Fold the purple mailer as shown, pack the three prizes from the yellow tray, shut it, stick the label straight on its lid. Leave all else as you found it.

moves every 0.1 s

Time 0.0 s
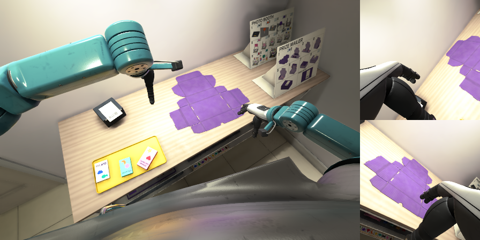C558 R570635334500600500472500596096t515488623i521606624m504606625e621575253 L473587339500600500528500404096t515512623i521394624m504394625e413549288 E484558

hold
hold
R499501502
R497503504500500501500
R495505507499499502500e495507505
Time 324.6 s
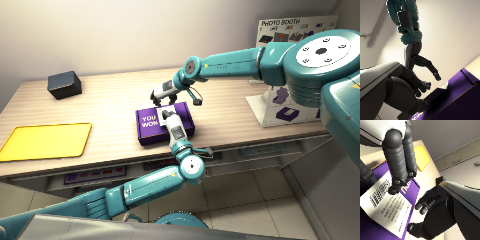C555 R483616356493596528400495492031t516524624i521569626m504569625e556537303 L488616334466566567526575439016t515469625i521438625m504438625e443608259 E505554

R502517494
R501513497499500500500
R500510499 L500501500
Rt500501500e501510499
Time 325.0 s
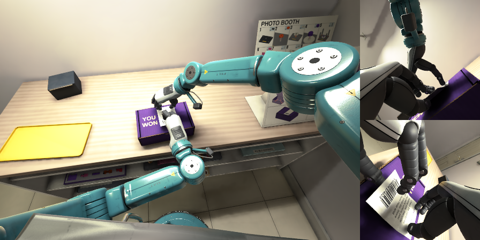C555 R484619356493596527400495493031t515524624i521569626m504569625e556542303 L488616334466566567526575440016t515469624i521438625m504438625e443608260 E505554

R500507499
R501500498498500500500
R501493495495500499500
R503491488490500498500
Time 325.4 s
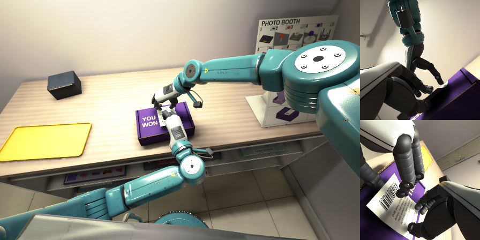C555 R484618353495597522400496493030t515525624i521570626m504569625e557541303 L488616334466566567526575439016t515469624i521438625m504438625e443608259 E505554

R504495482486500497500 L500499500t501500500
R504501485489500497500
R502505491494500498500
R501510495
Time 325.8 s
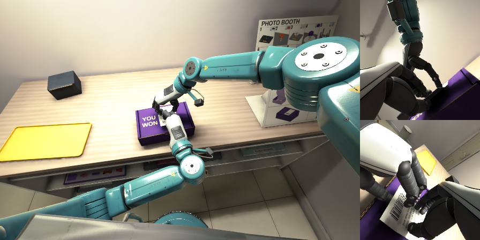C555 R486619347498600509400499494030t515525624i521570626m504569625e556540303 L488616334466566567526575439016t516469624i521438625m504438625e443608259 E505554

R501513497499500500500e501513499
R501510499
Lt499499500
hold
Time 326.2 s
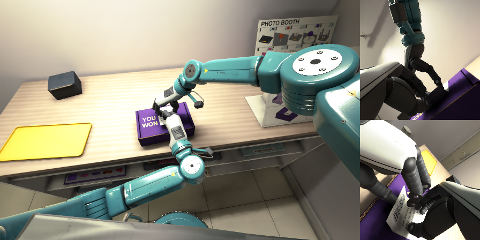C555 R485620347498600508400498494030t515524624i521569625m504569625e557543303 L488616334466566567526575440016t516469624i521438625m504438625e443608260 E505554

hold
Rt500500501 L500501499
L501500496
L501500495
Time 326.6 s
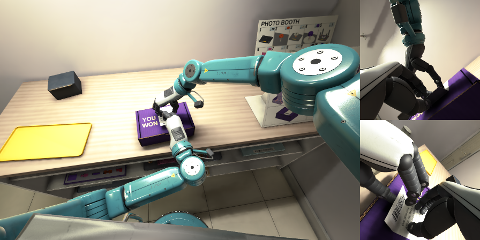C555 R486620347498600508400498494030t515525624i521569626m504569625e557542303 L489616333466566567526575440016t516469624i521438625m504438625e443609259 E505554

L501500496
Rt500499500 L501501496
L501501496
L500500498
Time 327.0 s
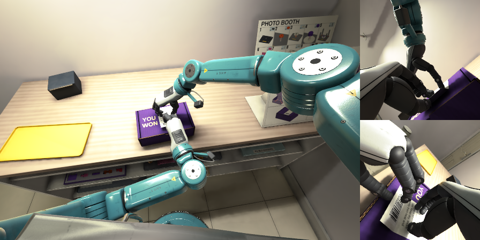C555 R485620347498600508400499494030t515525624i521569625m504569625e556542303 L489617331466566567526575439016t516469624i521438625m504438625e443609258 E505554

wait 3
Rt501499501
hold
Ri499500500
Rt501498500
hold
hold
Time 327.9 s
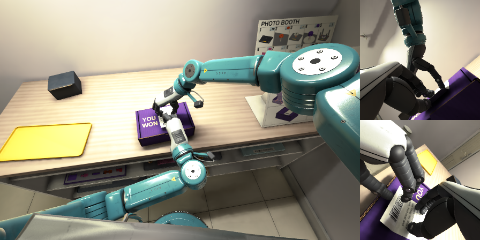C555 R485620347498600509400499494030t515525624i521569625m504569625e556542303 L489616331466566567526575440016t516469624i521438625m504438625e443609258 E505554

hold
L496496497
R501508500500501500500i501500500 L490491492
R501508500500502500500 L483489491501502498500
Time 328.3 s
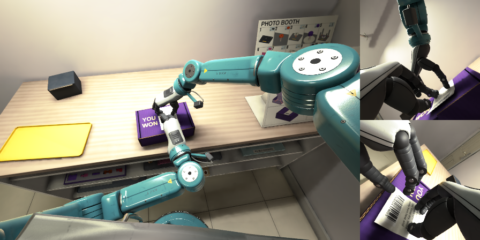C555 R485620347498600509400499495030t515524624i521569625m504569625e556542303 L486614329467566568526575440016t516469624i521438625m504438625e441609257 E505554

R501508500500503500500 L476488493502504496500e467501496
R501508500500503500500 L468488493503507495500e453498495
R501508499500502500500 L462488492504509494500e443493491
Ri500501500 L459489492503510495500e439487490
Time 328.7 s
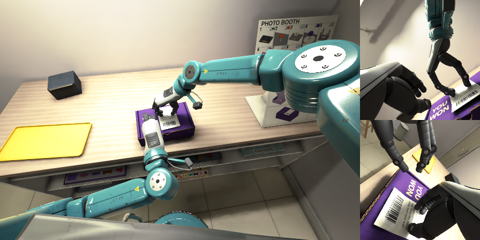C555 R485620347498600509400499498030t514524624i522568625m504569625e557541303 L473608325480565574525576440016t516469624i521438625m504438625e422608254 E505554

R502507500500501500500 L458489493502510498500e438480491
Rt503499501 L456489495501510500500e437472491
Ri499501501 L453490497500510500500e435462491
L450490498500510500500e433450491
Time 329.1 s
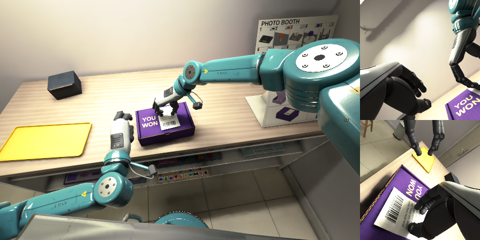C555 R485620347499600509400499499030t514525624i521569625m504569625e557541303 L454603323493564576517576437016t516469624i521438625m504438625e394596250 E505554

Rt503498501 L452491499500509500500e439442492
R501508500 L469494500500506500500
hold
hold
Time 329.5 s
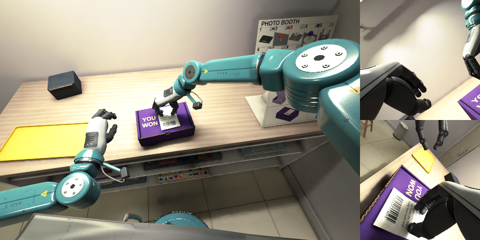C555 R485620347499600509400499499030t514524625i521568625m504569625e557541303 L443601322499564577512576436016t515469624i521438625m504438625e377579248 E505554

Rt504499500i500502500 L500501501500499501500
hold
Ri500502500
R501506499
R502499499500497500500
